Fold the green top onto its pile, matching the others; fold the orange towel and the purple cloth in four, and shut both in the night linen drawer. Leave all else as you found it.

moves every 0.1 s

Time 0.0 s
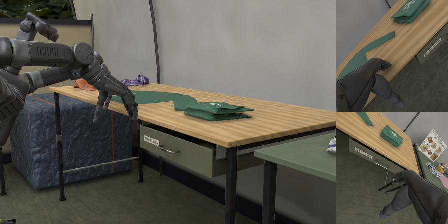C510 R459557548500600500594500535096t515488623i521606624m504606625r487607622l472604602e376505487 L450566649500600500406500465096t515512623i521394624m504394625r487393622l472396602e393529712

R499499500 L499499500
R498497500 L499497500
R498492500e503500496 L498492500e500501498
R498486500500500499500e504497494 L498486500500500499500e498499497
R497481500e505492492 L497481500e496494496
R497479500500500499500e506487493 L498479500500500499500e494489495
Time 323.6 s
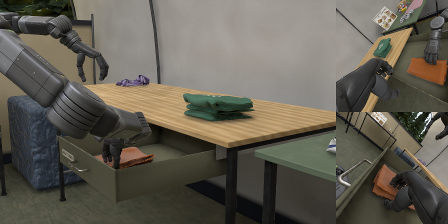C510 R454595550484595528451467581046t515517624i521576625m504577626r488577622l473580610e452533449 L431530605509600499401509509050t515486624i521421625m504420625r487420622l473418609e337479651

R498499503t500504500i500495500m500495500r500495500l500496500
R498499503t500503500i500495500m500495500r500494500l500496500
R498499502t500504500i500495500m500494500r500494500l500496500
R498498501i500495500m500494500r500494500l500496500
R498498502t500504500i500495500m500494500r500494500l500496500
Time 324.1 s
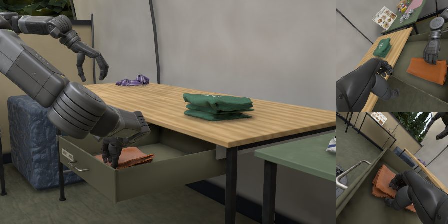C510 R453595551484595528451467581032t515522624i521569625m504568626r488568622l472574610e452534450 L431530605509600499401509509050t515486624i521421625m504420625r487420622l473418609e337479651

R498498502t500504500i500495500m500494500r500494500l500496500
R498499502t500504500i500495500m500494500r500494500l500496500
R498499502t499504500i500494500m500494500r500494500l500495500
R498499502t499504500i500494500m500494500r500494500l500495500
R498498502t500505500i500494500m500494500r500494499l500494500
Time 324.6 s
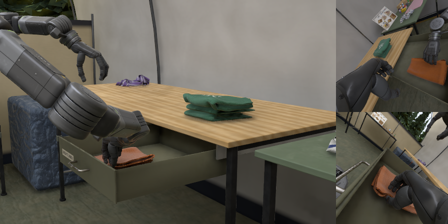C510 R452595552484595528451467581017t515528624i521560626m504559626r488558622l472567610e452534451 L431530605509600499401509509050t515486624i521421625m504420625r487420622l473418609e337479651

R498499502t500505500i500494500m500494500r500494499l500494500
R498499502t500505500i500494500m500494499r500494500l500494500
R498499502t500505500i500493499m500493499l500494500
R498498502t500505500i500493499m500493499r500495500l500494500
R497498502t500506500i500494499m501494500r500495500l500494500
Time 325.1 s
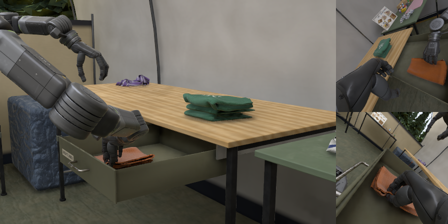C510 R452595554484595528451467581004t515533625i521551626m503551626r488550622l472557610e453534452 L431530605509600499401509509050t515486624i521421625m504420625r487420622l473418609e337479651

R498499502t500507500i500495499m501495500l501494500
R498499501t500509499l501494500
Rt500506498i500497499m500497498l500495499
Rt502523492i499489496m500493496
Rt505537482i497480490m501488493
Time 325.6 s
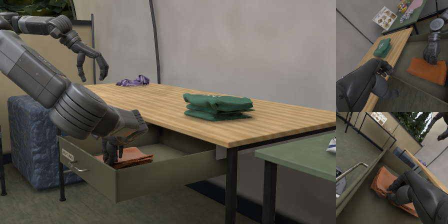C510 R451595554484595528451467581000t515537625i522549625m503548626r488547622l472549609e453534452 L431530605509600499401509509050t515486624i521421625m504420625r487420622l473418609e337479651

Rt507546473i496475486m502486491
Rm502487492
Rt506543474i496476487
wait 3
R499497501
R498494502
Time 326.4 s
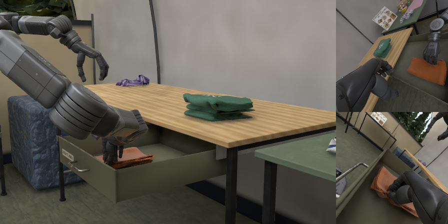C510 R451594554484595528451467581000t515539624i521549625m503547625r488547622l472549609e453534452 L431530605509600499401509509050t515486624i521421625m504420625r487420622l473418609e337479651

R497492503
R497492502499500501500
R497492502
R496493502
R496493503
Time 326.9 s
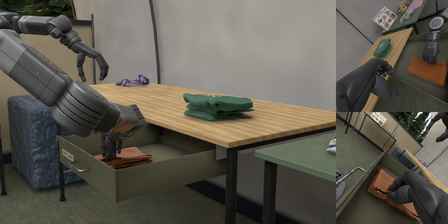C510 R450591556483595527452468581000t515539624i521549625m503547625r488547622l472549609e454533453 L431530605509600499401509509050t515486624i521421625m504420625r487420622l473418609e337479651

R496493504
R496494504500499500500
R496494504
R496494504
R496494504
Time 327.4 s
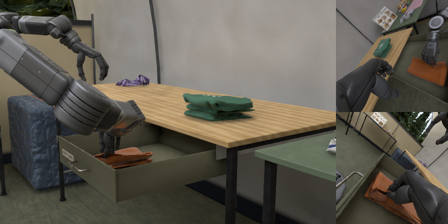C510 R448588558482595527451468581000t515539624i521549625m503547625r488547622l472549609e455533454 L431530605509600499401509509050t515486624i521421625m504420625r487420622l473418609e337479651

R496494504
R496493504
R496494503501499500500
R496494503
R496494504
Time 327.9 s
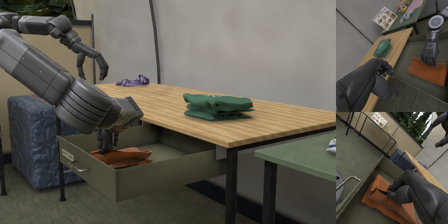C510 R446586560482594528450467580000t515539624i521549625m503547625r488547622l472549609e455532455 L431530605509600499401509509050t515486624i521421625m504420625r487420622l473418609e337479651

R496494504
hold
R499498500
hold
hold
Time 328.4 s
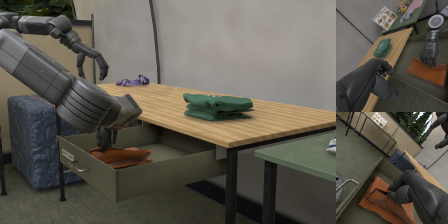C510 R445584561482594528450467580000t515539624i521549625m503547625r488547622l472549609e455532455 L431530605509600499401509509050t515486624i521421625m504420625r487420622l473418609e337479651

hold
R498497502499500499500
R496494505e506494506
R495492507498500499500e506493507
R495492507498500499500e505495507
